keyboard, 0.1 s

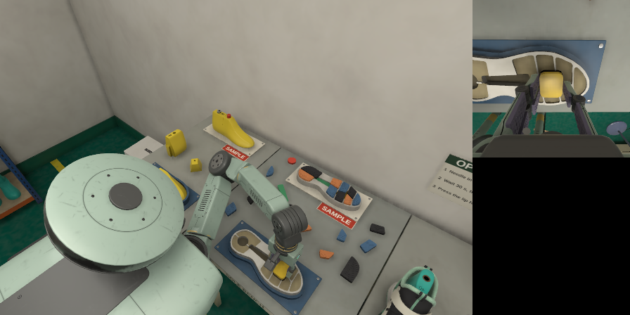R 115 855 403, 1 100 0, 74 -1 -67, 40. Base. Camera 916, -2 69 73, 100 3 0

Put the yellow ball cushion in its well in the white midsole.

> f2 x6
